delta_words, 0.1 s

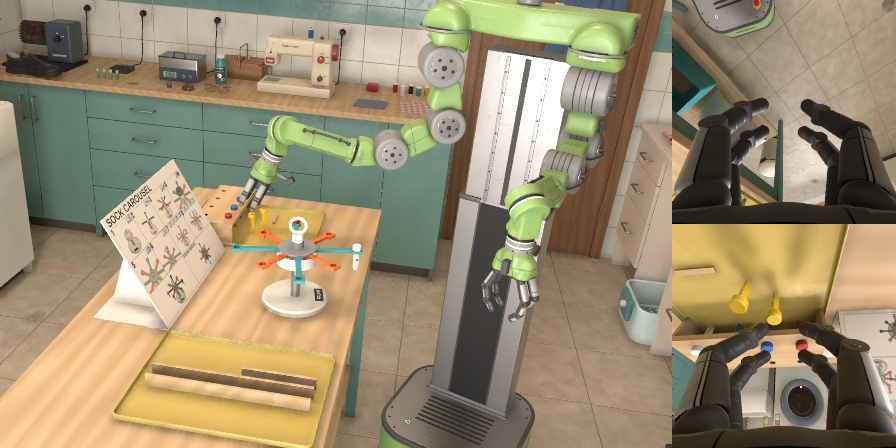R -199 832 1884, -38 92 7, -19 0 -98, 34, tips 18 -25 147, 18 25 147, -18 25 147, -18 -25 147. L 437 807 1324, 0 100 0, 69 0 -72, 35, tips 18 26 147, 18 -25 147, -18 -26 147, -18 26 147. Base. Camera 1809, 3 43 90, 100 -7 0

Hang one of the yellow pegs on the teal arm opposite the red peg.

R left 11 down 8 away 14 ccw 2 tipleft 1 close 1t500500499i500500500m500500499r500500500 L right 0i500500500m500500500r500500500 B500500500
